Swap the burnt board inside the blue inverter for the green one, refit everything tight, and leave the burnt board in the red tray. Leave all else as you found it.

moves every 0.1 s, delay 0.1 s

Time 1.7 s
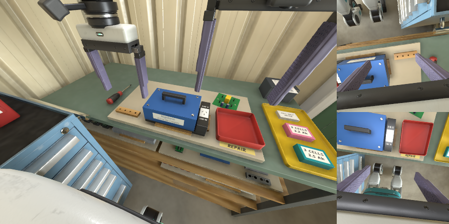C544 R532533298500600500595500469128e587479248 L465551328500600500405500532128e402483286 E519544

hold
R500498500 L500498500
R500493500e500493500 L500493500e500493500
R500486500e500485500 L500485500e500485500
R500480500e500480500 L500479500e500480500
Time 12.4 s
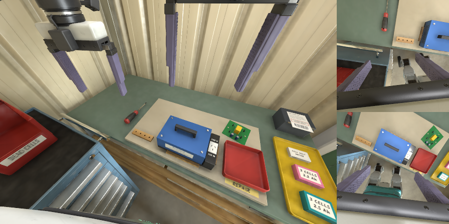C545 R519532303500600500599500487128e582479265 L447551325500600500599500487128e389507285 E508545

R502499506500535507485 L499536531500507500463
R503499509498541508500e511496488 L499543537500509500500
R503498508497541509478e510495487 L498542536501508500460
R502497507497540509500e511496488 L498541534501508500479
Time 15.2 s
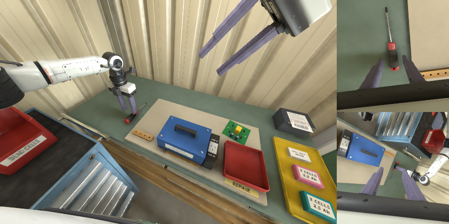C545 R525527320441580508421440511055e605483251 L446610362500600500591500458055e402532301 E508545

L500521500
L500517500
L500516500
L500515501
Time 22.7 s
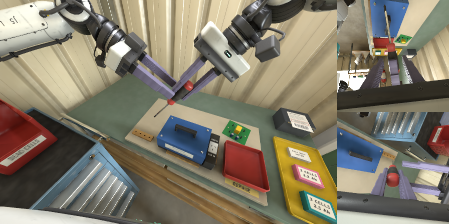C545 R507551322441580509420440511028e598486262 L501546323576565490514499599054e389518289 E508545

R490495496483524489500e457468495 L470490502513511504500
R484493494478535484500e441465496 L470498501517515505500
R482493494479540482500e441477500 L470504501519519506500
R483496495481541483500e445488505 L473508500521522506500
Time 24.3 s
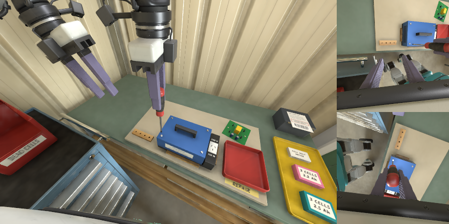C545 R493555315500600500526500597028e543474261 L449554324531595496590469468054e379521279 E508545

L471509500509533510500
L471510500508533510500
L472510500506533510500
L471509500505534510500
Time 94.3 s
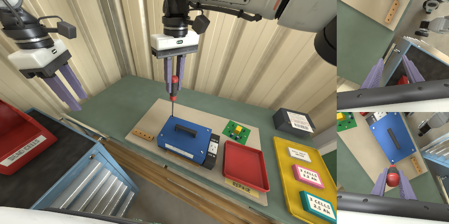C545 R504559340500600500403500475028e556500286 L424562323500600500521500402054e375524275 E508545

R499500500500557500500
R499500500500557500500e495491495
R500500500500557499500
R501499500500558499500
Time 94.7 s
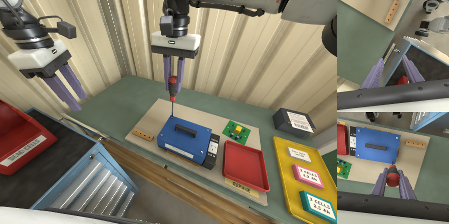C545 R504559340500600500413500549028e555498285 L424562323500600500522500402054e375524275 E508545

R501500500500554500500
R500505500500533500500
R500509500500511500500
R500507500
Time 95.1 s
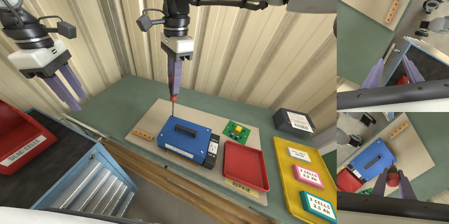C545 R504560340500600500467500595028e554496283 L424562323500600501521500402054e375524275 E508545

hold
hold
R500504500500475500500
R500504500500450500500
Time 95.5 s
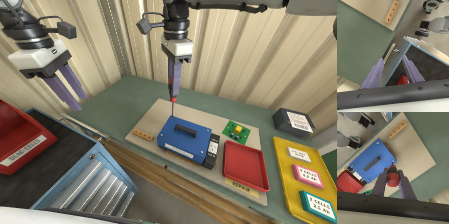C545 R504561340500600500469500595028e554496284 L424562323501600501521500402054e375524275 E508545

R500504500500442500500
R500504500499441500500
R500504500499440500500
R501504500500440500500
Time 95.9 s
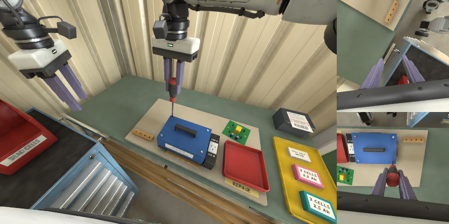C545 R504561340500600500410500543028e556499285 L424562323501600501521500402054e375524275 E508545

R501504500499441500500e504506502
R501504501499441500500
R500504500499441500500
R501504500500441500500
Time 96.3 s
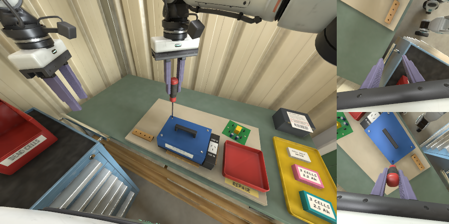C545 R504561340500600500410500457028e557501287 L424562323501600501522500402054e375524275 E508545

R501504500500440500500
R501504501499440500500
R501504501499441500500
R501504500499441500500
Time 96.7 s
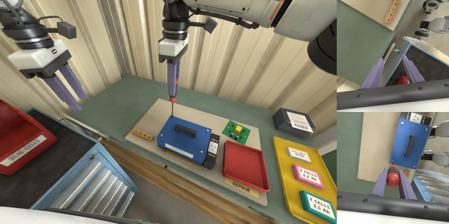C545 R504561340500600501477500403028e558504288 L424562323501600501521500402054e375524275 E508545

R501504500499441500500
R501504500500441499500
R501504500500441499500
R501504501499441499500e498504501
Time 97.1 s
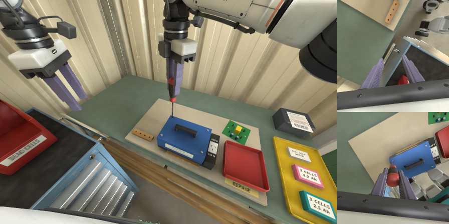C545 R504561340500600500561501421028e559507289 L424562323501600501521500402054e375524275 E508545

R501504501499440499500
R501504500500440499500
R501504500500441500500
R501504501499445500500
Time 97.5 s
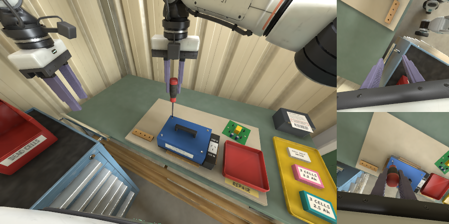C545 R504561340500600500600500498028e558509290 L424562323501600501522500402054e375524275 E508545

R500504501499466499500
R500504500500488499500
hold
hold
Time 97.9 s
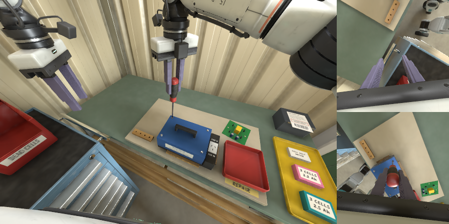C545 R504561340500600500588500548028e558510290 L424562323501600501521500402054e375524275 E508545

R501503501499504500500
R501501501499508500500
R500498500500506499500
R501494500500503499500
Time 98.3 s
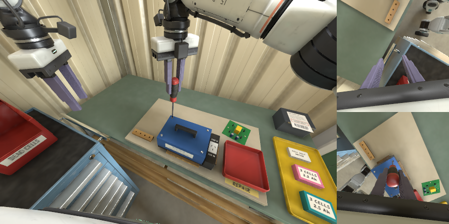C545 R504561340500600500590500543028e558510290 L424562323501600501521500402054e375524275 E508545

R502489499500508500500
R504487498500516500500
R507491497500527500500
R509496496500536500500
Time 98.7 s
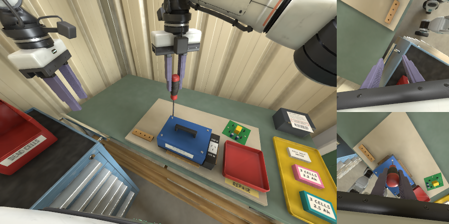C545 R505557339500600500596500529028e558508289 L424562323500600500521500402054e375524275 E508545

R510499495500541500500
R510500495500544500500e514493496
R510500495500545500500
R511499495500545500500
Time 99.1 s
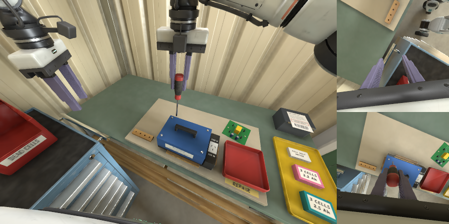C545 R509556337500600500595500469028e563505288 L424562323501600500521500402054e375524275 E508545

R511499495500545500500
R510500495500545500500
R510500495500545500500
R510499494500545500500
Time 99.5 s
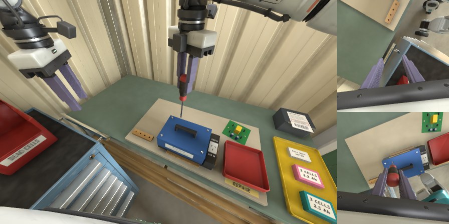C545 R514556335500600500553500416028e569503286 L424562323501600500521500402054e375524275 E508545

R511499495500546500500e512490492
R511500495500546500500
R510500495500545500500
R510499495500545500500
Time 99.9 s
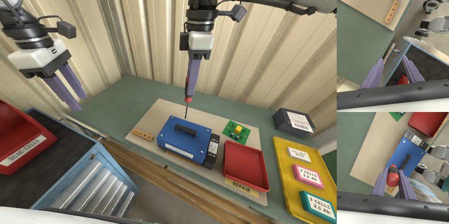C545 R519556333500600500486500401028e574499284 L424562323501600501522500402054e375524275 E508545

R510499495500545500500
R510499495500545500500
R510500495500545500500e508489490
R510500495500545500500e507488490
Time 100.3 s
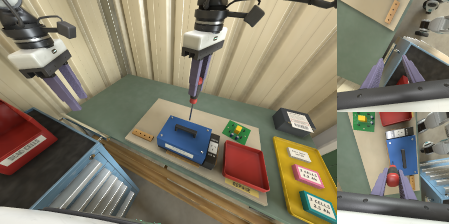C545 R523556331500600500426500432028e579496281 L424562323501600500521500402054e375524275 E508545

R510499495500545500500e507489490
R510499495500545500500
R510500495500544500500
R510500495500543500500
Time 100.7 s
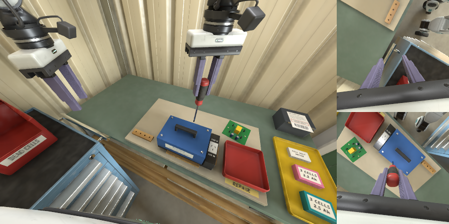C545 R528556329500600500400500495028e582491276 L424562323501600501521500402054e375524275 E508545

R510499496500542499500
R510499496500541499500
R509500495500541500500e502488489
R510499495500543500500e501487488
